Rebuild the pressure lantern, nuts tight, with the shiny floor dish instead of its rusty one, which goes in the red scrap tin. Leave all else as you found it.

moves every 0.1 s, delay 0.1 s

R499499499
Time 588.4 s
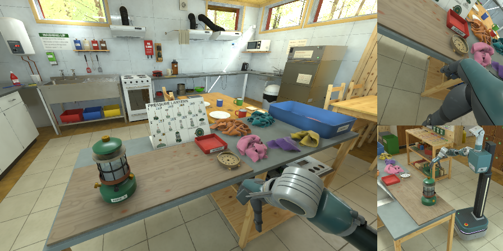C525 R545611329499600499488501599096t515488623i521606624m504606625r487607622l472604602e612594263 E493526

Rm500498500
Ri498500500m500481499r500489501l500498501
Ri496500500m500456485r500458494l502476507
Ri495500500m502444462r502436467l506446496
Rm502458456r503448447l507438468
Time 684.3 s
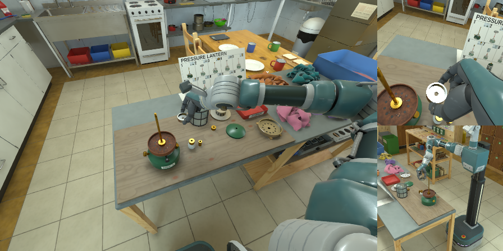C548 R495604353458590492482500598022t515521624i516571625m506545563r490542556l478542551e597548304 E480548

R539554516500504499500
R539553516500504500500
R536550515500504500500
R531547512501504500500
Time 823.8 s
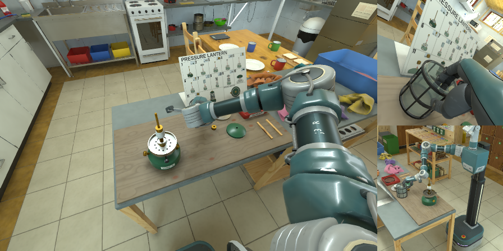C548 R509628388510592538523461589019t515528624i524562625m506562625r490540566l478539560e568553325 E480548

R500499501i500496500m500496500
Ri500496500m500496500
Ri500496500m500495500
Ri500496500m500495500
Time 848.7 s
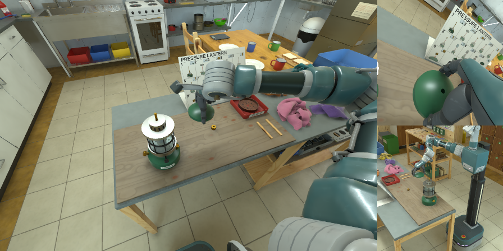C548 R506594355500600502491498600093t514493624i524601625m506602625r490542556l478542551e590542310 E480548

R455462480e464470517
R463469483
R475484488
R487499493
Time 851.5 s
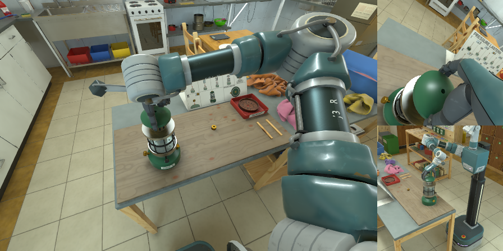C548 R470588340499600501491499600093t513493624i524601625m507601625r490543556l478542551e555530326 E480548

R499509498t501505501i500497501m500498500
R499506498t500499500i500501500m500501500
Rt500499500i500501500m500501500
Rt500499500i500502500m500502500
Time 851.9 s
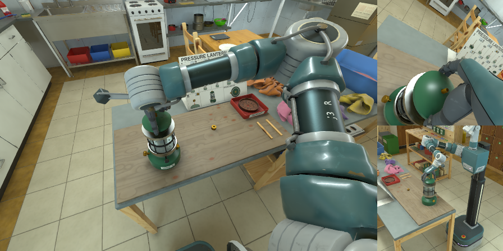C548 R470593340499600501491499600095t513492623i524602625m507602625r490543556l478542551e554532326 E480548

Rt500499500i500502500m500502500
Rt501495499i500504499m500504500r500499501l500499501
R500500499t502497499m500503500r500499502
R500495499t502498500i500501500r500498506l501498505
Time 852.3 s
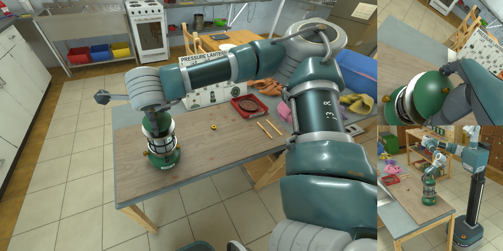C548 R470593340499600501491499600096t513489623i524605625m507605625r490543556l478542551e554532326 E480548

R500483499r500499504l501499503
R501469499r500498507l501499506e504482493
R504459498t500501500e508480491
R511460499t500510502i500495501m500495500r500499505l500499504e516484490
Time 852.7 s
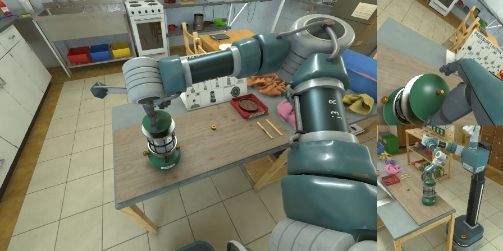C548 R470587340499600501491499600096t515487623i524605625m507607625r490541561l479540555e555529325 E480548

R526474503t500515502i500490501m500489501
R537496510t500516501i500489500m500487500
R541522519t500512500m500488500
R539541525t500511500i500493499m500488500
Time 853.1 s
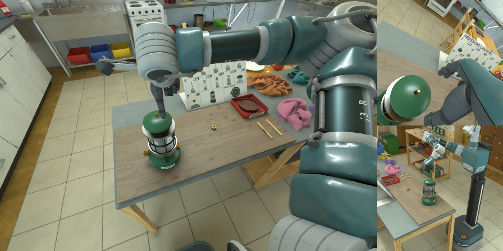C548 R480576342499600501491499600080t515501625i524594626m507597626r490540566l478539559e566526321 E480548

R538551529t500512500i500489500m500488500
R538553530500500499500t500514500i500488500m500488500
R539553530i500488500m500488500
R539553529t500502500i500490500m500495500e527524485
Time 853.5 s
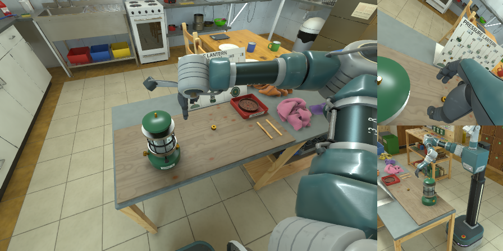C548 R495595354499600501491499600052t515515625i524583625m507582625r490540566l478539559e581539317 E480548

R540553530t500502500i500495500m500495500
R540552530500500500500t501500500i500499500m500499500
R540552531t501507499i500498499m500496499r500500499l501500499
R538551530t500499500i500499500m500499500r499500500l501500500
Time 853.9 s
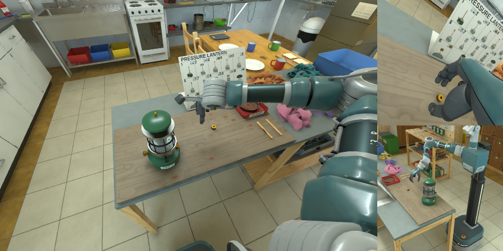C548 R512617367500600500491500600040t515520625i524574625m507575625r490540566l478539559e590549311 E480548

R535548528t500505499i500496499m500496499r500500499
R530540523t499498500i500500501m500500501r500500501l500500501
R522529517
R513517511
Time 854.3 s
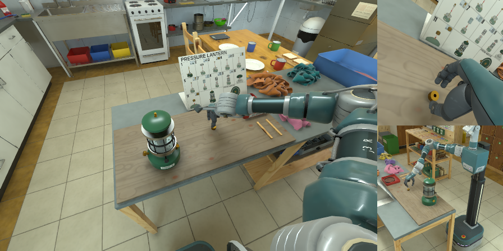C548 R525635377500600500490500600034t515523624i524572625m507572625r490540566l479539559e592556309 E480548

R505507504
R501501500
Rr500500499
R499499499
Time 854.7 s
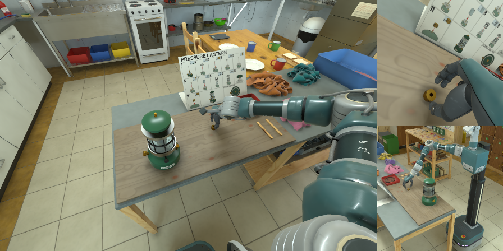C548 R530642381500600500491500600037t515521624i524573626m507573626r490540567l479539560e592557309 E480548

R499502499
R498510500e494500505
R498515500t500504500i500494499m500494499e493503506
R499517500t500509500i500488499m500489499
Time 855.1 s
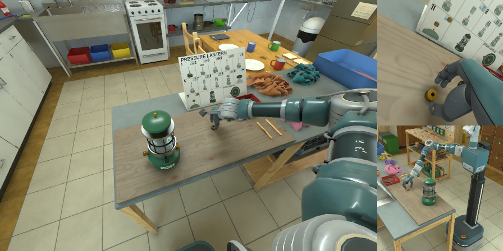C548 R530645382499600500491500600037t515521624i524573626m507573626r490540566l479539560e591558310 E480548

R500514498t500511501i500487500m500487500
Rt500510500i500495500m500495500
Rt500499500i500498500m500498500
R499500499t501504498i499498499m499499499l500500499
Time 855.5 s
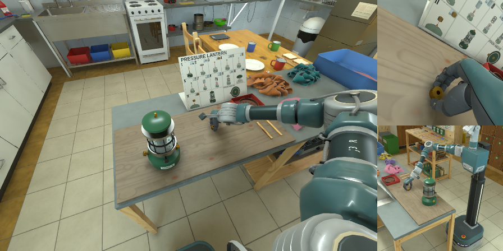C548 R530649382499600500491500600018t514529625i524563626m507562626r490540566l479539560e590559311 E480548

Rt502508497i499494498m499496498r500500497l500500497
Ri499495498l501500497
Rt501510498i499494499m500496499r500500497
R499495498r500500497l501501497
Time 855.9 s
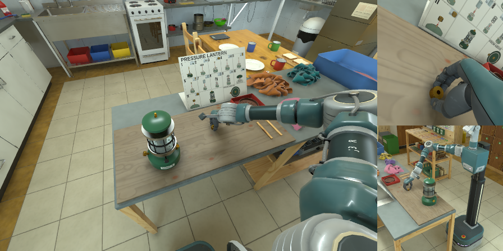C548 R530649382499600500491500600017t515530624i524562625m506561625r490540563l479539557e590560312 E480548

R499484498t501509498i499494498
R498471498i499493498r500500497
R495460496r500500497l500500498
R490454491500499500500
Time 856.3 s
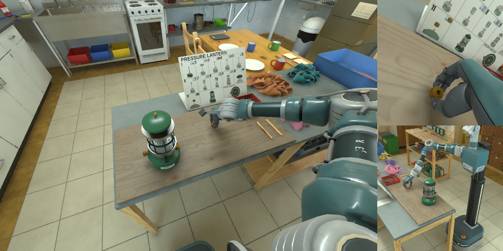C548 R530644381499600500491500600017t515530624i524562626m506561625r490540561l479540555e591558310 E480548

R482451486499495500500r500501498l500500498
R474451481499491499500t501510497m500496498r500501498l500501498
R465452475500488499500t501512497i499492498m500495498e500482499
R459452470500487500500t501513496i499492497r499501499
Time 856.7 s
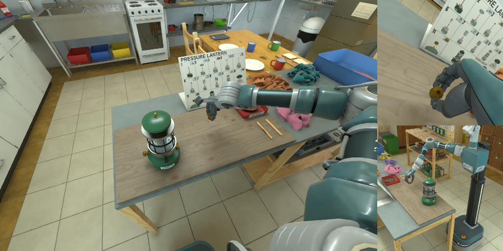C548 R523624377500600500485500599016t515530624i524562626m506561625r491540558l479540552e594552308 E480548

R457452468500487500500l500501499
R457452468500487500500r499501499
R457453469500487500500r500502499
R456453469499486500500
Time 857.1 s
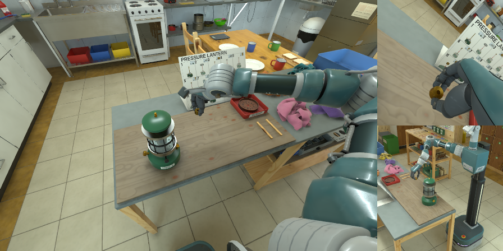C548 R507605365500600501467499594016t514530624i524562625m506560625r490541557l478541551e592544309 E480548

R456453468499486500500e481476510
R457453468500487500500e478474510
R459454469500488500500t502509498i498494498m500497498e477474509
R463461472499489500500t502508498e478478508
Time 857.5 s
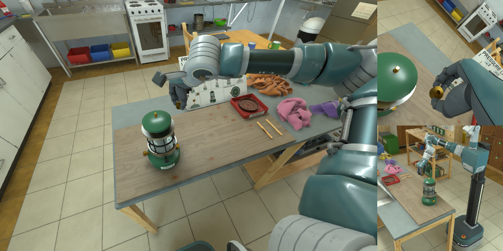C548 R489586352500600500449500586016t514530624i524562625m506560625r490543556l478542551e584535314 E480548

R472477479499491500500m500497499
R482495487500494500500
R491508493
R496512496
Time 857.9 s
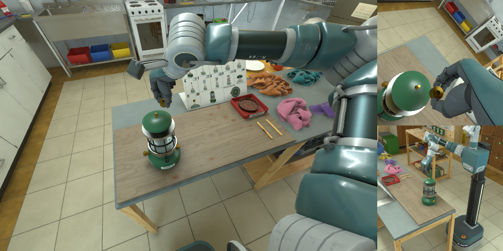C548 R477576343500600500438500579017t515529624i523562625m506560625r490543556l478542551e576529317 E480548

R498508498
R499502498
hold
hold
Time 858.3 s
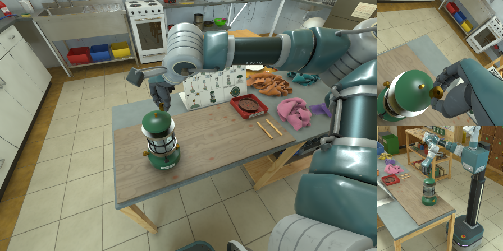C548 R477579343500600500438500579017t515529624i523562625m506560625r490543556l478542551e575530317 E480548

R492500495
R485501491
R482501489
R484501490
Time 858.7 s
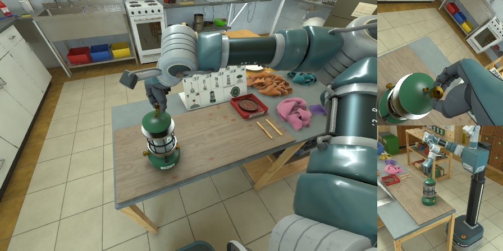C548 R473579341500600500438500579017t515529624i523562625m506560625r490543556l478542551e573529318 E480548

R491503495
R497505500
R500506503
R500506503
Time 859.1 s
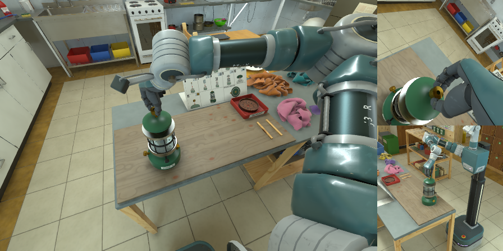C548 R470581340500600500438500579017t515529624i523562625m506560625r490543556l478542551e569529320 E480548

R499505501
R499504498
hold
hold
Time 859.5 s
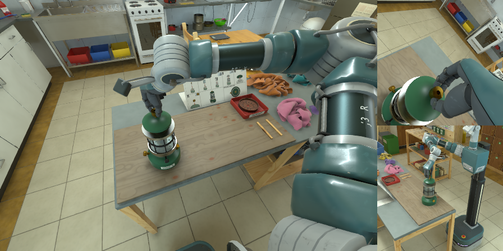C548 R470583340500600500438500579017t515529624i523562625m506560625r490543556l478542551e569530321 E480548

Rt500509498
hold
hold
R500501499
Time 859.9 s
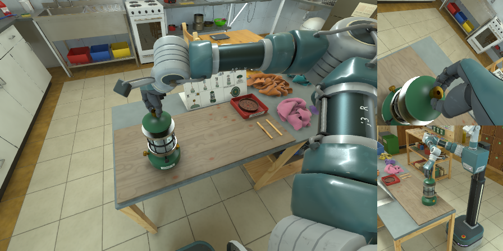C548 R470583340500600500438500579017t514529624i523562625m506560625r490543556l478542551e569530321 E480548

R500502499
R500504498
R499505498
hold
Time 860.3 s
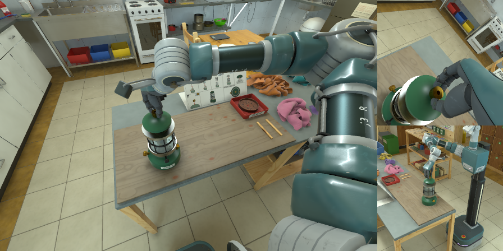C548 R470584340500600500438500579017t514529624i523562625m506560625r490543556l478542551e569531321 E480548

hold
Rt501511497i500494498m499496498
Rt501509498m500497499
R500501498500501500500t501511497
R499501498500512500500t501512497i499493498m500496498e493493501
R499501498500525500500t501513496
R498501498500541500500t502514496i498492498m499494498
